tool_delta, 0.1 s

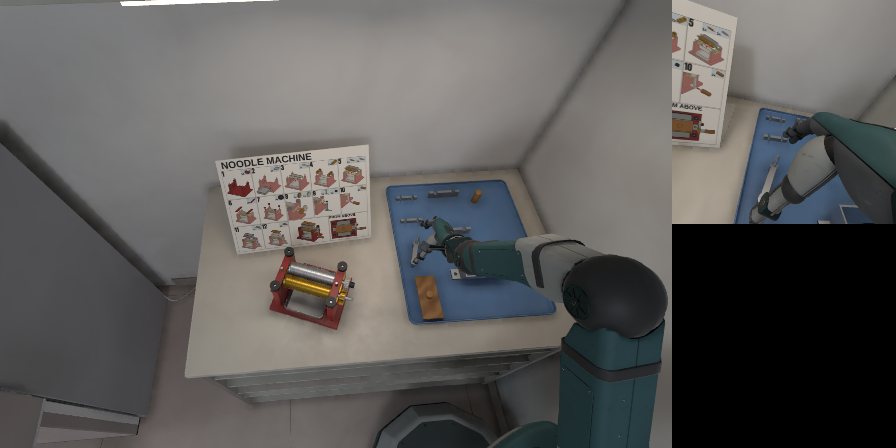R 241 891 497, -38 92 13, 31 -1 95, 96, tips 15 -12 123, 24 105 125, 6 106 125. Base. Camera 1012, 0 85 53, 100 0 0

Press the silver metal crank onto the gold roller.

R484520508504488492500t500501501i500501500m500500500 B500500500
